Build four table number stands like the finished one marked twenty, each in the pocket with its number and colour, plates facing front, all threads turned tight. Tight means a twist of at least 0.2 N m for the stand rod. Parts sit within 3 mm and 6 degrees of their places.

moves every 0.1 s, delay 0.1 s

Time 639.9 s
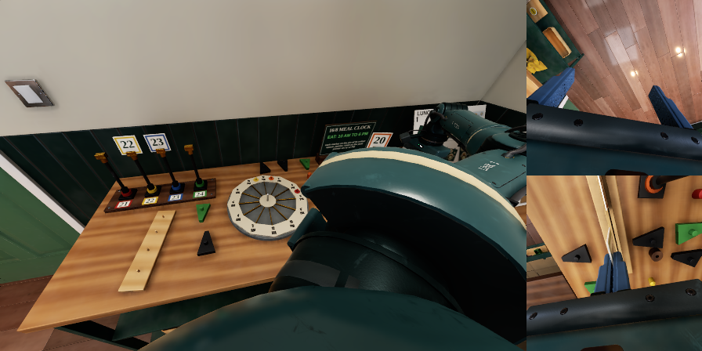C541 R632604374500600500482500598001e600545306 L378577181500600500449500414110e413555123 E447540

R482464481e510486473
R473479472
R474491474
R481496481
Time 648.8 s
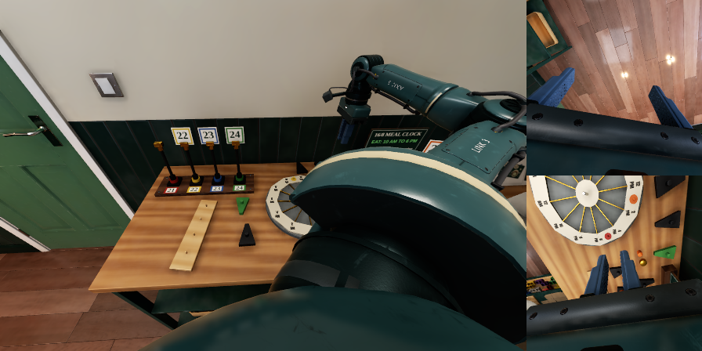C541 R571581385500600500496500600019e595536315 L378577181500600500449500414110e413555123 E447540

R558508485500501500500
R557507483
R556507480e509502477
R556507477e508504477
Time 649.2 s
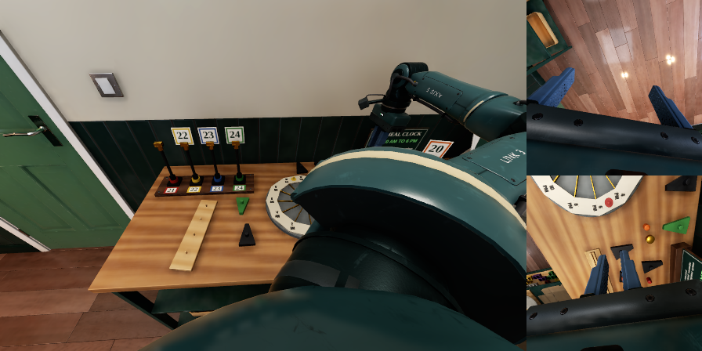C541 R596584378499600500497500600019e600536304 L378577181500600500449500414110e413555123 E447540

R554507475e507503479
R553507473e505503478
R551508470e505504480
R549509468
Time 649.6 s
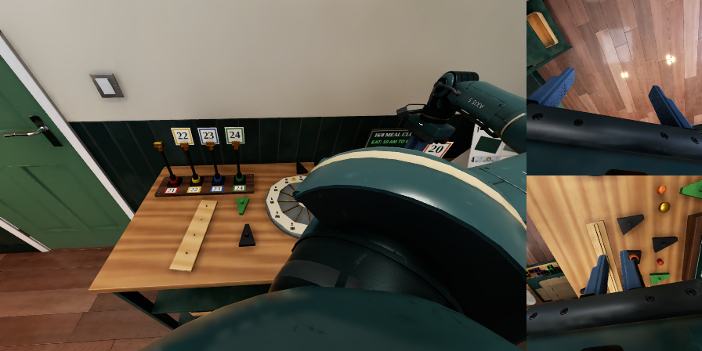C541 R620587367499600500497500600019e603538294 L378577181500600500449500414110e413555123 E447540

R544518467
R538529469
R532539472
R526546476501501499500
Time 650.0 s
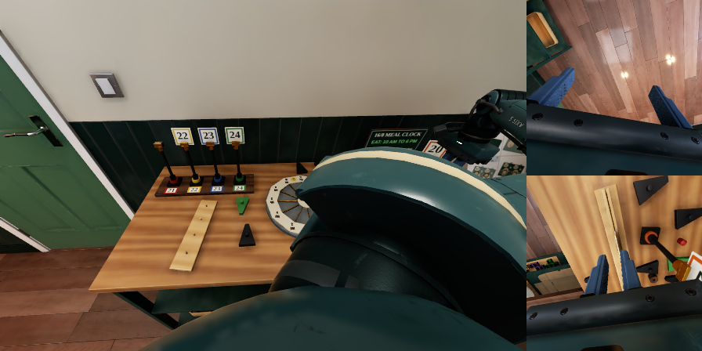C541 R640596352499600500497500600019e605541286 L378577181500600500449500414110e414555123 E447540

R522547477e501525490
R520545478e499525493
R515536482e499521497
R510524488
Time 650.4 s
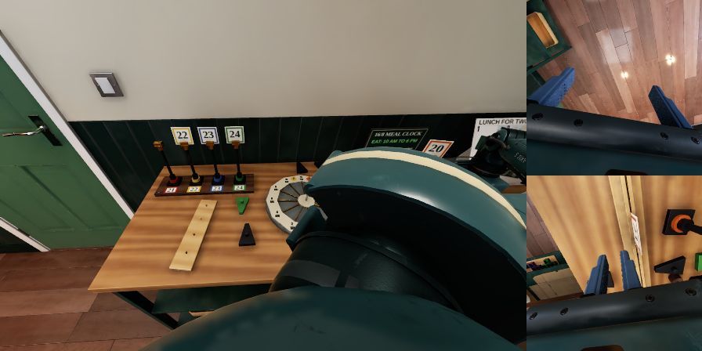C541 R650615342500600500497500600019e605551282 L378577181500600500449500414110e413555123 E447540

R505511494
R502503498
hold
hold
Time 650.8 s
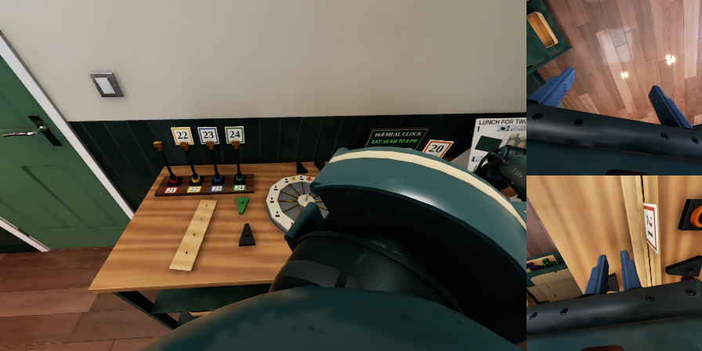C541 R653622338500600500497500600019e605555282 L378577181500600500449500414110e413555123 E447540

R496500512
R492501524499499500500
R489502533
R488504535500499500500
